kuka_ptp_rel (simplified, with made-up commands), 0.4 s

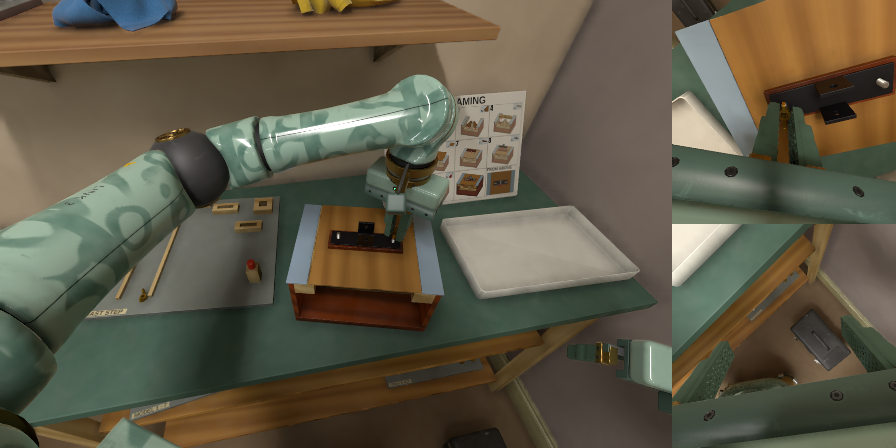R joints 35 68 -39 132 76 -94 82, 442 -311 103, 42 1 -91, 0 -100 -1, 110. L joints 88 15 -75 85 122 -126 97, 524 48 176, 0 0 -100, 25 97 0, 11. Torso joints 282. Base. Head 20 46. Camera 165 27 550, 65 24 -72, 34 -94 0

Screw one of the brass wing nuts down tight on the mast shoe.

L: PTP_REL {A1 -1.08, A2 -0.15, A3 -0.02, A4 -0.25, A5 -1.53, A6 0.77, A7 -0.75}
L: GRIP(0.0)
